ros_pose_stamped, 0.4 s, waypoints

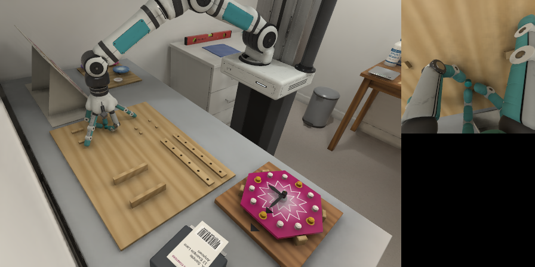R 723 -135 811, 0 0 -100, 31 -95 0, 24, tips 0 -21 132, 113 -37 129, 12 16 132, -12 16 132, -112 -36 130. Base. Camera 975 635 1378, -56 -57 -60, -75 65 8
pose: {position: {x: 0.7233, y: -0.1347, z: 0.8106}, orientation: {x: -0.988, y: -0.156, z: 0.000, w: 0.001}}
gripper: {position: 0.0244}
thumb: {thumb_x: 0.0000, thumb_y: -0.0206, thumb_z: 0.1321}
index: {index_x: 0.1126, index_y: -0.0368, index_z: 0.1292}
middle: {middle_x: 0.0117, middle_y: 0.0159, middle_z: 0.1325}
ring: {ring_x: -0.0120, ring_y: 0.0164, ring_z: 0.1323}
little: {little_x: -0.1121, little_y: -0.0364, little_z: 0.1296}
base: {forward: 0.0000, left: 0.0000, turn_left: 0.000}

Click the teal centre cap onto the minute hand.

pose: {position: {x: 0.7234, y: -0.1347, z: 0.8095}, orientation: {x: -0.988, y: -0.155, z: -0.001, w: 0.001}}
gripper: {position: 0.0136}
thumb: {thumb_x: 0.0000, thumb_y: -0.0150, thumb_z: 0.1321}
index: {index_x: 0.1119, index_y: -0.0363, index_z: 0.1297}
middle: {middle_x: 0.0079, middle_y: 0.0108, middle_z: 0.1326}
ring: {ring_x: -0.0089, ring_y: 0.0124, ring_z: 0.1323}
little: {little_x: -0.1125, little_y: -0.0364, little_z: 0.1294}
base: {forward: -0.0001, left: 0.0001, turn_left: 0.000}
